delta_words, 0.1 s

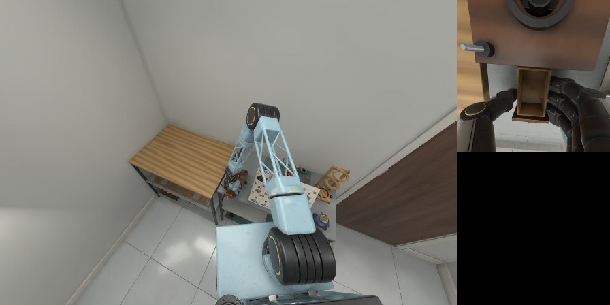R 18 1141 558, -2 100 4, 92 3 -39, 52, tips 0 -41 176, 30 35 178, 0 35 178, -30 34 178. Base. Camera 1185, 0 77 64, 100 0 0

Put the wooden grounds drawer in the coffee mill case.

R right 1 up 1 away 2 tipnear 1 close 15t500512498i500494499m500493498r500494499 B500500500
